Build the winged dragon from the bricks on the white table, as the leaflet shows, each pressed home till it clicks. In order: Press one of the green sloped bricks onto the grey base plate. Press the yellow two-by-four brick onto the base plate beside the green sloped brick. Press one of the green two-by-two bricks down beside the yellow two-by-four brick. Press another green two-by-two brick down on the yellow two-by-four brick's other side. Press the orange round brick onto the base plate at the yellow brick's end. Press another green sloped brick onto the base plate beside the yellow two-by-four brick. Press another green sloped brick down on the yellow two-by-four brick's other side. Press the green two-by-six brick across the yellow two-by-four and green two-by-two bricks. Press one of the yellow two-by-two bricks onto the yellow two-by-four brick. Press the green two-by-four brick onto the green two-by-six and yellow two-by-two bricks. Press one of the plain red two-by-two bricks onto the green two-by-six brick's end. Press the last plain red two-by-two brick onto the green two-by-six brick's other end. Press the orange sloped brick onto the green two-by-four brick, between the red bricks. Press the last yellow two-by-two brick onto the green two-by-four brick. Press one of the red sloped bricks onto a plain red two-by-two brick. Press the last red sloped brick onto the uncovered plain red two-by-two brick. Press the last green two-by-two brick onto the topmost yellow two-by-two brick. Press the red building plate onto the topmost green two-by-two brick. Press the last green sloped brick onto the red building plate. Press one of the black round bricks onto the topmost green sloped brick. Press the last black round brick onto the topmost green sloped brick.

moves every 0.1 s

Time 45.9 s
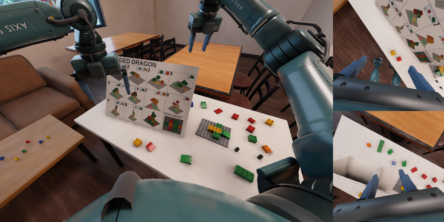C544 R534538390495597525598500520054e574521322 L451557330500600500596500529110e400513276 E484544

hold
R492500489e506498498
R483500477e510496496
R475500465499499499500e508492496
R468502459496498499500e504487495
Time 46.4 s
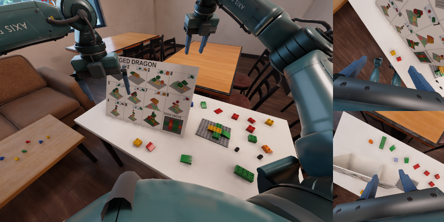C544 R527538381496597524598499520054e577519320 L451557330500600500596500529110e399513276 E484544

R463503457494497498500e495483497
R461503457492496498500e488479498
R462504455490496497500e484480498
R467504453490496497500e485481497
R476503450490496498500e492487497
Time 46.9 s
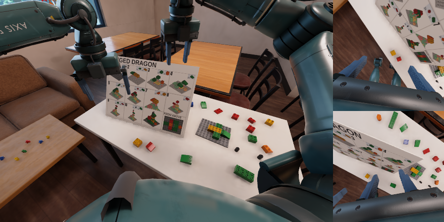C544 R509540360499599512596498526054e572509319 L451557330500600500596500529110e400513276 E484544

R485502450491496499500e499489496
R495502459493497499500e504489494
R501501472496498499500e508492494
R502500485
hold
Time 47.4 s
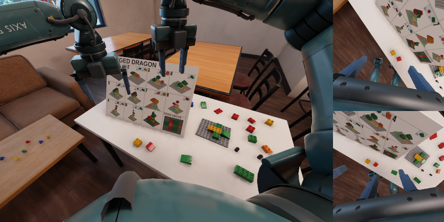C544 R504541339501600501595499532054e574505317 L451557330500600500596500529110e400513276 E484544

R500500500499500500500
hold
hold
L500500499500500499500
L499500498499500498500
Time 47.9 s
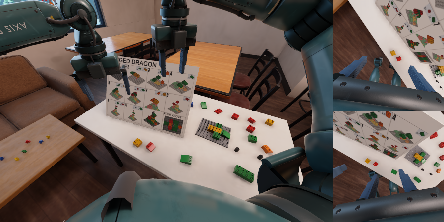C544 R504541338501600500595499532054e573505317 L451558330500600500596500529110e399513276 E484544

L498501496499501495500
L496501494499501493500e487513495
L495501492498501490500e483517492
L493501490498501488500e480519489
L490500488499501487500e477522485
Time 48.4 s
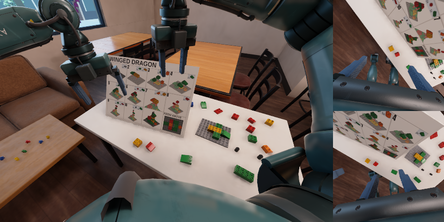C544 R504541338501600500595499532054e573505317 L448558326515599497595486528110e392520272 E484544

L486500486499500485500e475524481
L482499484499500484500e474527477
L478497482501499484500e474528473
L475496479502498485500e473528466
L471495477503498485500e474525461
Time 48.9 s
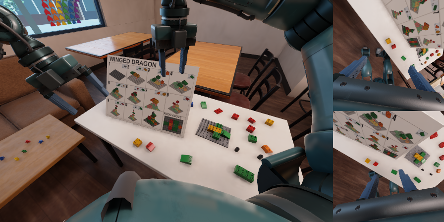C544 R504541338501600500595499532054e573505317 L438557317543590499587459528110e378534258 E484544

Re499502501 L467495474504497487500e476523455
L464495471504495489500e479522450
L463495468505494492500e483514448
L463497466504493496500e486507444
L464497464503492500500e490501442
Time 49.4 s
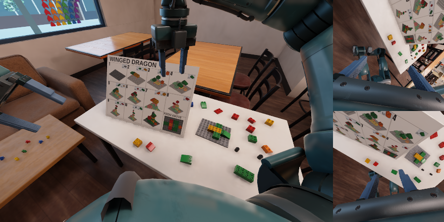C544 R504541338501600500595499532054e573505317 L419554300558581512575442532110e367543230 E484544

L466498462502492503500e495495444
L468499461500491506500e500489446
L471500461497490508500e503483448
L475500461495490510500
L479499463495491511500e511476457
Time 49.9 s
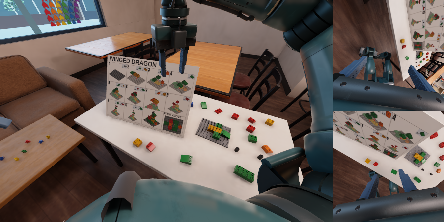C544 R504541338501600500595499532054e573505317 L403554281547586520574449544110e367536200 E484544

L483498465494492512500e513471461
L487498467493493512500e515467468
L490497469493494512500e516470473
L492496472493495512500e517470477
L494496475493496512500e517471482
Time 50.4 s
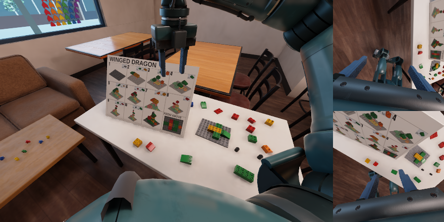C544 R504541338501600500595499532054e573505317 L395552262522597514576475560110e376519182 E484544

L496495479493497511500e517471487
L498496482493498509500e516473490
L499497485494499508500e514477493
L499497488495499507500e512482495
L500497491496499505500e510485497
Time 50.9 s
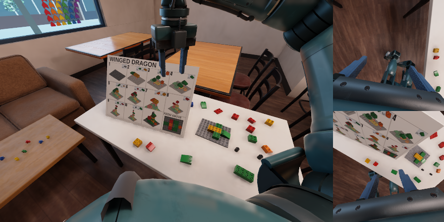C544 R504541338501600500595499532054e573505317 L394550252504600503576495564110e384506177 E484544

L500498494497499504500e507489498
L500499496e504494499
L500500498499500501500
hold
hold
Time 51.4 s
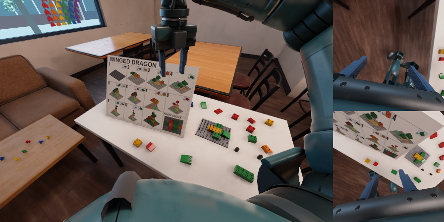C544 R504541338501600500595499532054e573505317 L394550250500600499576500565110e386503176 E484544

B500501499
B499502496
B499503492
B498505487
B498507482
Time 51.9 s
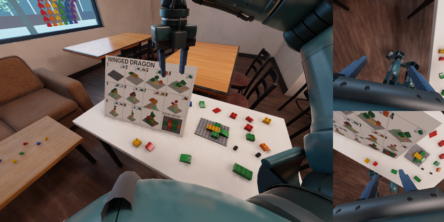C544 R504541338501600500595499532054e573505317 L394549250500600499576500565110e386503176 E484544

B497509477
B496511473
B496513468
B496514463
B495516459
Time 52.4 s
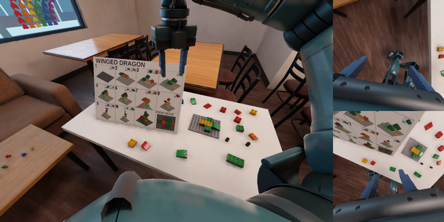C544 R504541338501600500595499532054e573505317 L394550250500600499576500565110e386503177 E484544

B494518455
B494520451
B494521447
B493522443
B493524440
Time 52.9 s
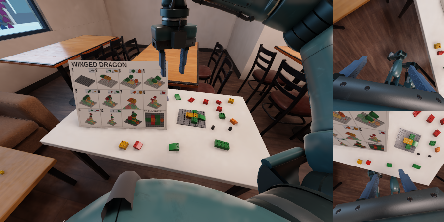C544 R504541338501600500595499532054e575505314 L394550250500600499576500565110e384503178 E484544

B493526436
L499500500 B492527433
B492528430
B492529427
B492530424
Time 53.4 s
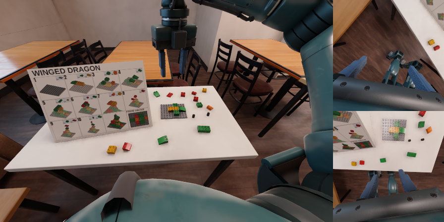C544 R504541338501600500595499532054e573505317 L394549250500600499576500565110e386503177 E484544

B491531422
B491532421
B491533419
B491533417
B491534416
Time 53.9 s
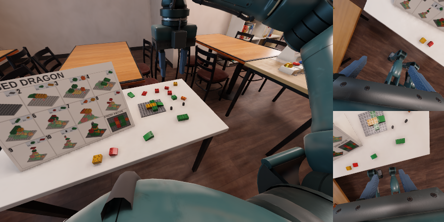C544 R504541338501600500595499532054e574505317 L394549250500600499576500565110e386503177 E484544

B491534415
B491534414
B491535413
B490535413
B490535413
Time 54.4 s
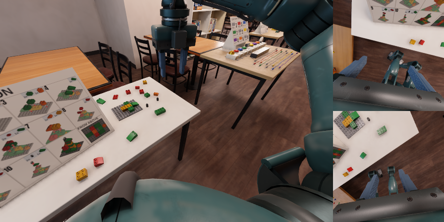C544 R504541338501600500595499532054e575505313 L394549250500600499576501565110e383503179 E484544

B491534414
B491534414
B491534415
B491534417
B491533418
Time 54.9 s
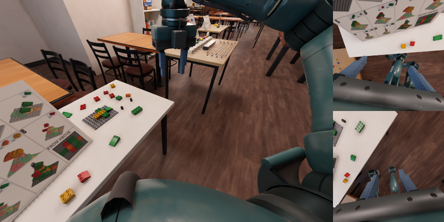C544 R504541338501600500595499532054e573505317 L394549250500600499576500565110e386503177 E484544

B491532420
B491531421
B492531423
B492530426
B492528429
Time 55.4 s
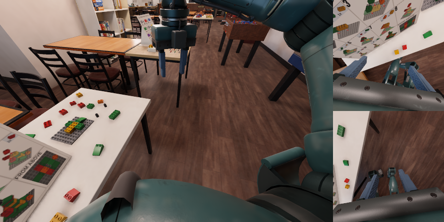C544 R504541338501600500595499532054e574505317 L394549250500600499576500565110e386503177 E484544

B492527432
B492526435
B493525438
B493523442
B493522446
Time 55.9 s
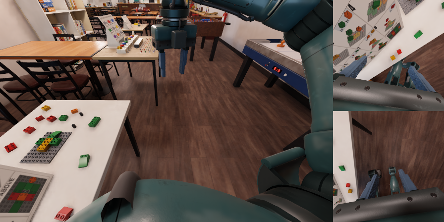C544 R504541338501600500595499532054e574505317 L394549250500600499576500565110e386503177 E484544

B494520449
B495518453
B495517457
B495515462
B495513466
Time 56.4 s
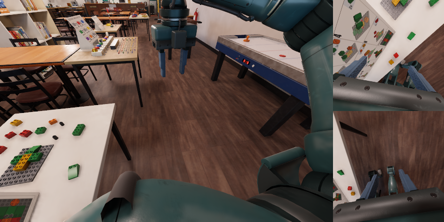C544 R504541338501600500595499532054e574505317 L394549250500600499576500565110e386503177 E484544

B496511471
B497510475
B498508480
B498506485
B498504490
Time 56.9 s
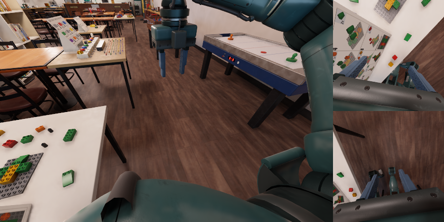C544 R504541338501600500595499532054e574505317 L394549250500600499576500565110e386503177 E484544

B499502495
hold
hold
hold
hold
E507500
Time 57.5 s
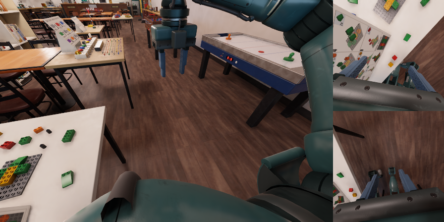C544 R505541338501600500595499532054e574505317 L394549250500600499576500565110e386503177 E484544

E528500
E559500
E592500
E621500
E639500
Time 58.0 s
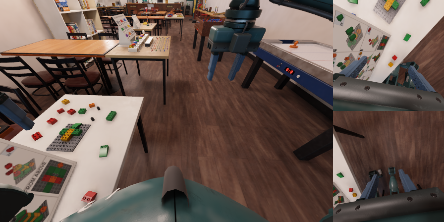C544 R549541327501600500600499491054e603505279 L412549291500600500596500529110e375503227 E507544

E646500
E641500
E624500
E596500
E560500
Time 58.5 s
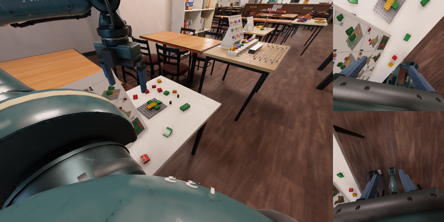C544 R598541278501600499574499433054e613505207 L467549330500600500594500466110e399503301 E544544

hold
hold
hold
hold
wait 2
L492494515500497500460
